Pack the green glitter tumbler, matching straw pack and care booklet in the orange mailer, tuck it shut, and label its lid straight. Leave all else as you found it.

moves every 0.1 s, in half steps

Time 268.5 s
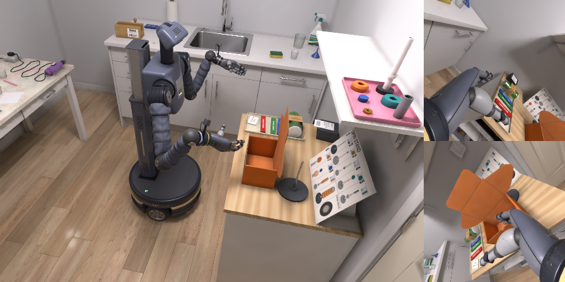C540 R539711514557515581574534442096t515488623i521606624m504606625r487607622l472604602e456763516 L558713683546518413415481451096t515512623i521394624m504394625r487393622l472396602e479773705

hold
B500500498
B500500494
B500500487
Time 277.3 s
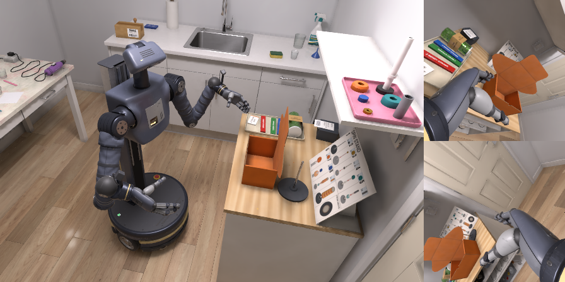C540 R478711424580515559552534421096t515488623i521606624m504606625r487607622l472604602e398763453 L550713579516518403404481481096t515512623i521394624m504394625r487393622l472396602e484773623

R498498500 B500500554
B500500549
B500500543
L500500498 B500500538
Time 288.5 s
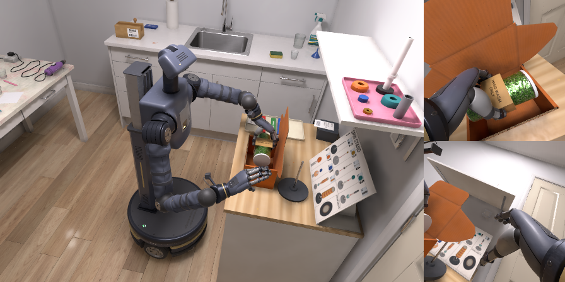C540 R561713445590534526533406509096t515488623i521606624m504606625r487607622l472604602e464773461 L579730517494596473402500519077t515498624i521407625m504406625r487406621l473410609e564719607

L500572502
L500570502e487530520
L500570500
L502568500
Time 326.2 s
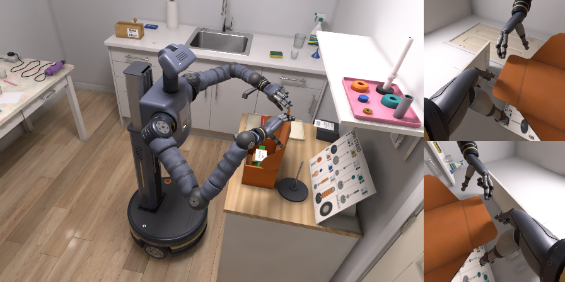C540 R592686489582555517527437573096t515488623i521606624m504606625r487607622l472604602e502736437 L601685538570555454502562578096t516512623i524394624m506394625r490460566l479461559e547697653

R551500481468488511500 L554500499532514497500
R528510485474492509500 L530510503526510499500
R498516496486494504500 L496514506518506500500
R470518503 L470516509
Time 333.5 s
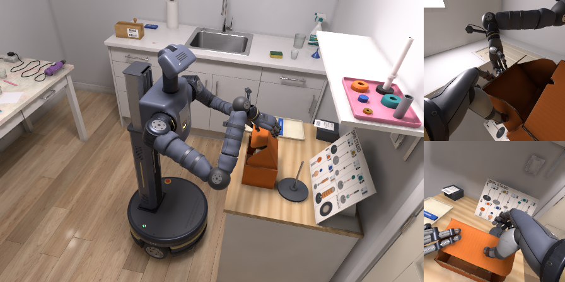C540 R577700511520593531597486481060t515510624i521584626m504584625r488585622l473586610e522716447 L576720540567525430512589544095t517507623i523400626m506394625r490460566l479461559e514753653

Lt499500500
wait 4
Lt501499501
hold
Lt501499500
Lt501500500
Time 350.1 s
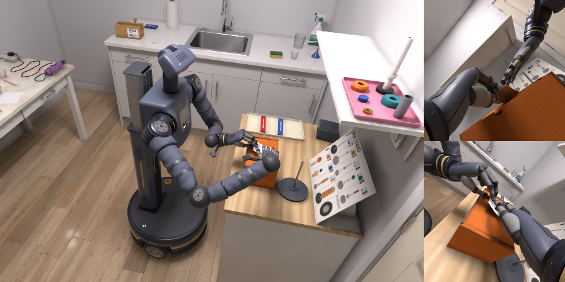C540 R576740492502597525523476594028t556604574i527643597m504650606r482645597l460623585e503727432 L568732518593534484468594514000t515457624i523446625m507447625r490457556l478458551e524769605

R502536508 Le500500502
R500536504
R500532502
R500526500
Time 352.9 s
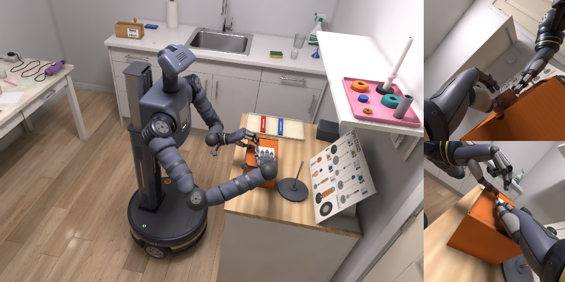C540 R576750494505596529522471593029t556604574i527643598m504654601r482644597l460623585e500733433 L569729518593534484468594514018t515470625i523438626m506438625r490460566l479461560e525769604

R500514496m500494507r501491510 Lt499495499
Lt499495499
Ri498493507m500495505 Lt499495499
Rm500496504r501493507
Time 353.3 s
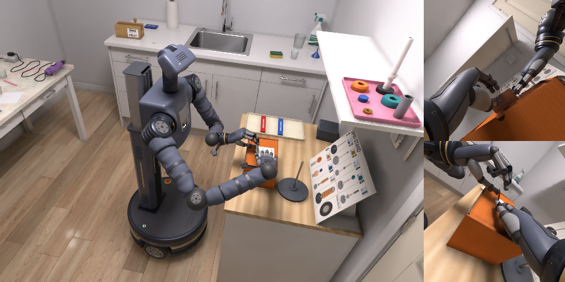C540 R576749494505596529522471593028t556604574i526641599m504653602r482644599l460623586e501733433 L569729518593534484468594514013t514466624i523438626m506438625r490460566l479461560e525769604

Ri498494506m500496504r501494507 Lt500501500
Ri498494505m501495505r501494506 L502502498
Ri498495505r501494506 L504504498t501503501
Ri498495504r501495505 L504504498
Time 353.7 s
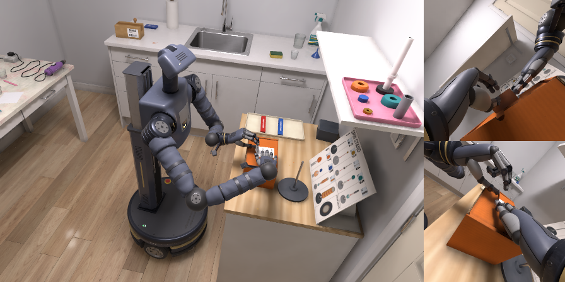C540 R576750494505596528523471593029t556604574i526642599m504653602r482644598l460623586e501733433 L569729518593534484468594514016t515468624i523438626m506438625r490460566l479461560e525769604

Rr501494506
hold
Ri499494506r500494506 L502502498
hold
Ri499495506 L494500500
Ri499495505 L474498505
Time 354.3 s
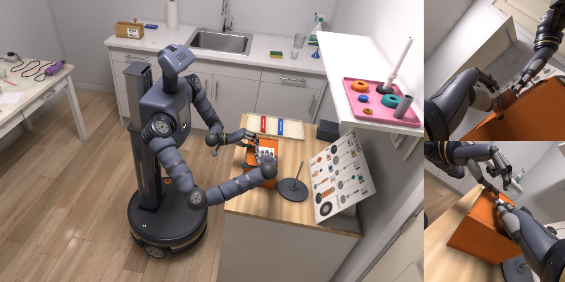C540 R576750494505596528523471593029t556604574i526642598m505654601r483645598l460623586e501733433 L568729518593534484468594514016t515469625i523438626m506438625r490460566l479461560e524769603

Ri499496504 L456498507496504502500
Ri499497503 L444502508488516504500e483506526
Ri499497504m500494506 L444512510482530504500e488500556
Ri499497504 L450524509476540505500e490494580
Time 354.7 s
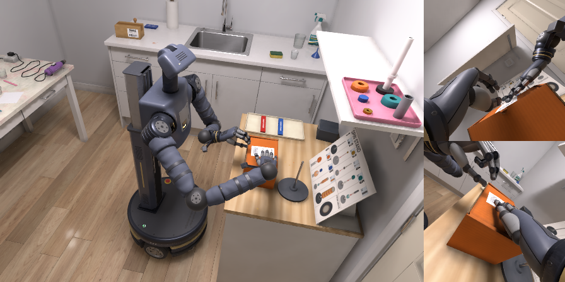C540 R576750493505596528523471593029t556604574i526642598m505654601r482645597l460623586e501733433 L556730520589534470468594511016t515469625i523438626m506438625r490460566l479461560e521771609

Ri499497503m500494507r500494506 L464542509476542507500e497482594
L486562506480542505500e505468600
L504572506486536502500e510462588
Ri500498502 L514566504490528502500
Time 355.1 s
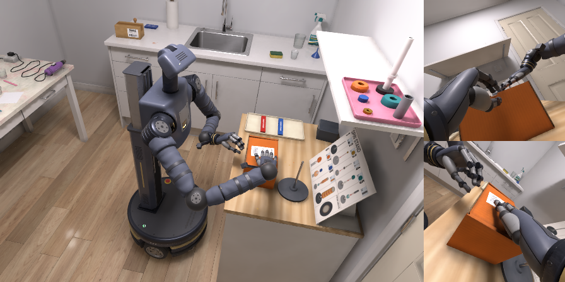C540 R576750493505596528523471593029t556604574i526642598m505654601r482645597l460623586e501733433 L551742520574530440467594507016t515469625i523438626m506438625r490460566l479461560e521765630

R492516498 L518550500494518502500
R480516501m500493508 L520534497498508502500
R468516503 L518518498
R460516505i501498502m502493508
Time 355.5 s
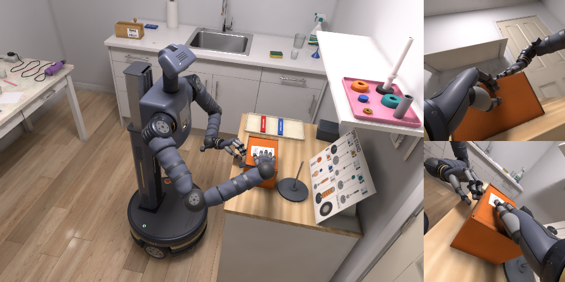C540 R573750494505596528524472593030t556604574i525643597m502655601r480645597l460623586e498733431 L554750520568529433467594507016t515469625i523438626m506439624r490460566l479461560e522762634

R460516505i502498502m503492508r503494507
R462516505m504492508
R462516507r504494507 Lm500499501
R462516507i501499502m505492508
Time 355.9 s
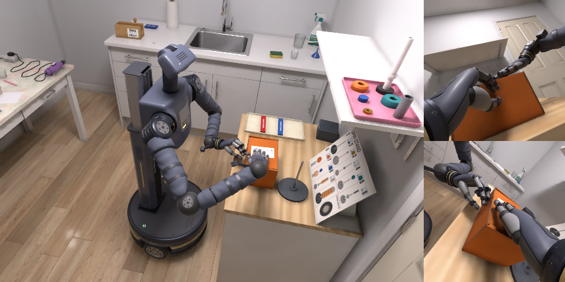C540 R566750495505596528524472593029t556604574i527642598m502654601r481645598l460623586e492734428 L554750520568529433467594507016t515469625i523438626m507439625r490460566l479461560e522762634

R468508505r504494506 Lm500498502
R482490500i501500501r504494506
R492472494i500500499m504493507 L498500502
R498458490i500502498m502494506e514470492 L480498509500500502500m499498501
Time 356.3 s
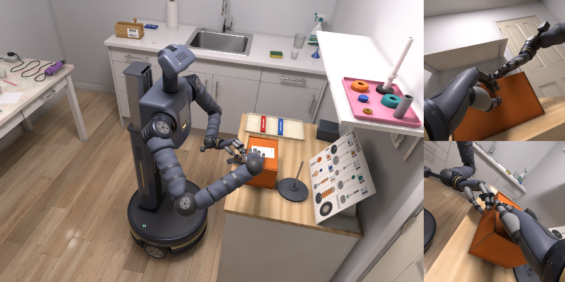C540 R561747495503596526524474594026t556604574i527642599m507648607r485640603l460623586e491733427 L554750520568529433467594507016t515469625i523438626m507438626r490460566l479461560e522762634

R495452476496504502500i499502498m500501499r499503497 L469488527498504502500
R487456450498510500500m498506494r498505495 L469476553496510504500
R482462426498514500500i500501498m498507493r498505495 L478468571494516504500m500501499
R480468415500518500500 L484468574494516504500e501424592
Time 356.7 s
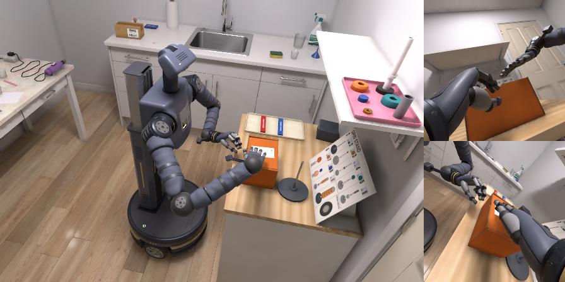C540 R559738485505597524530476592029t556604574i527644597m505651604r483644599l460623586e486727421 L548745530563529428465593507016t515469625i523438626m506437626r490460566l479461560e520755647

R481472408500518500500m499502498 L488472566494514504500
R479472409500518502500i500501498 L489478550496512502500
R480472411500518502500 L493486532498508502500
R482474412500518500500
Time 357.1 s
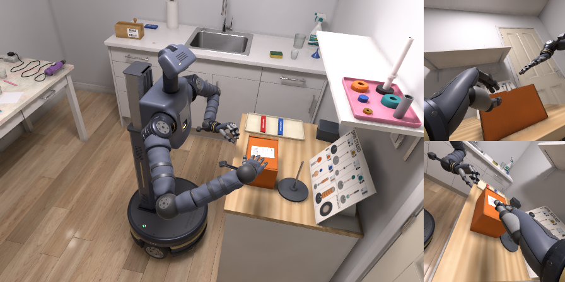C540 R555731465508597524543475587029t556604574i527641600m505654602r483645598l460623586e473721415 L545740542555528421463593507016t515469625i523438626m506438625r490460566l479461560e519741661

R484478420498516500500
R486482440498512500500e466474487
R491488464500508500500
R498494484
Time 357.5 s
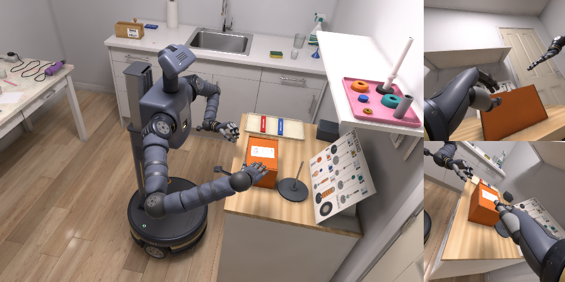C540 R552727451510597523551475582028t556604574i527641600m505654602r483645598l460623586e465716412 L545740542555528421463593507016t515469625i523438626m506438625r490460566l479461560e519741661

R500500496
hold
hold
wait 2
L498498502
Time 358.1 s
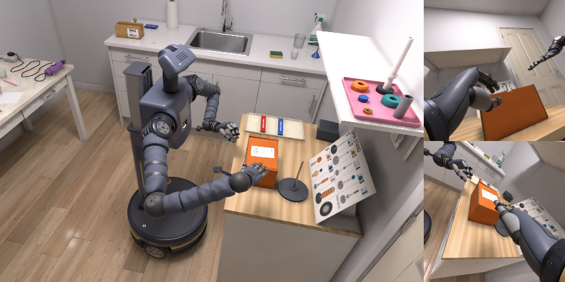C540 R552727451510597523551476582028t556604574i527641600m505654602r483645598l460623586e465716412 L545740542555528421463593507016t515469625i523438626m506438625r490460566l479461560e519741661

L498498504
hold
hold
hold
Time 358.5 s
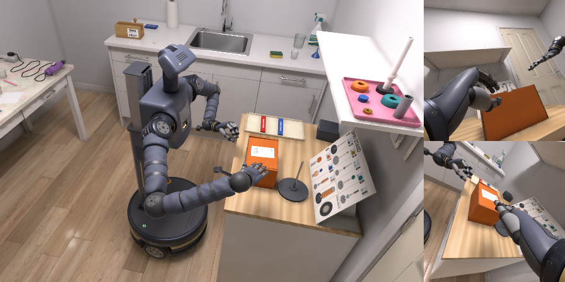C540 R552727451510597523551476582028t556604574i527641600m505654602r483645598l460623586e465716412 L545740542555528421463593507016t515469625i523438626m506438625r490460566l479461560e519740661

hold
hold
hold
hold
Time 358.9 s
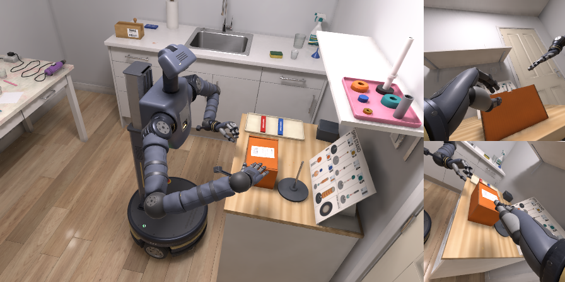C540 R552727451510597523551476582028t556604574i527641600m505654602r483645598l460623586e465716412 L545740542555528421463593507016t515469625i523438626m506438625r490460566l479461560e519740661

hold
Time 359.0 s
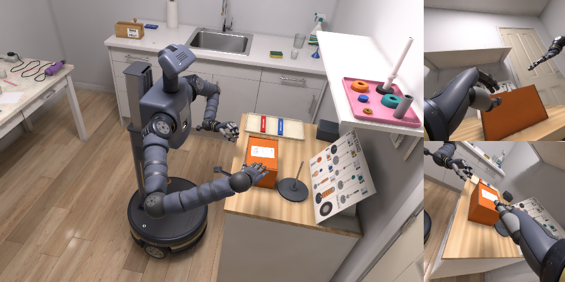C540 R552727451510597523551476582028t556604574i527641600m505654602r483645598l460623586e465716412 L545740542555528421463593507016t515469625i523438626m506438625r490460566l479461560e519740661

hold
hold
hold
hold
hold
hold
hold
hold
hold
hold
hold
hold
hold
hold
hold
hold
hold
hold
hold
hold
hold
hold
hold
hold
hold
hold
hold
hold
hold
hold
hold
hold
hold
hold
hold
hold
hold
hold
hold
hold
hold
hold
hold
hold
hold
hold
hold
hold
hold
hold
hold
hold
hold
hold
hold
hold
hold
hold
hold
hold
hold
hold
hold
hold
hold
hold
hold
Ri500502497
hold
hold
hold
Ri500502497
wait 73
done
